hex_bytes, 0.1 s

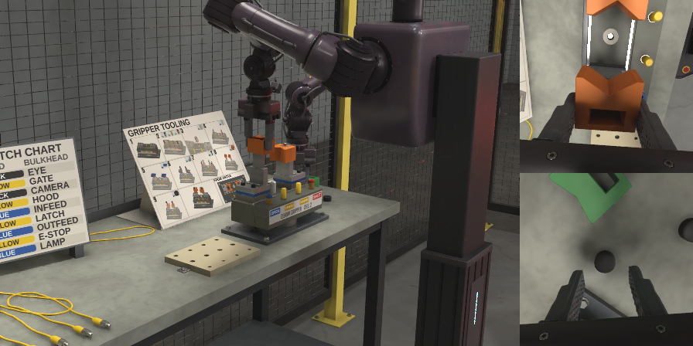R 121 608 2169, 0 100 -1, 99 0 12, 46. L 3 425 1925, 1 100 1, 79 0 -61, 55. Base. Camera 657, 0 25 97, 100 -1 0

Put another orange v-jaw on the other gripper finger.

80080080080080080095980080181C800800800959800800800
